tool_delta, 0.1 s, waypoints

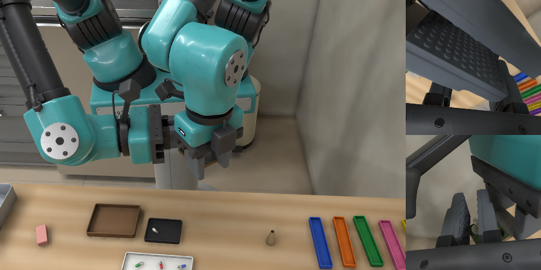R -15 402 493, 99 1 13, 13 -1 -99, 13. L 12 433 449, 0 100 0, 82 0 57, 39. Camera 596, 1 64 77, 100 -1 0

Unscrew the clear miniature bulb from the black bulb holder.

R500500500500500500500 L500521500500500453481
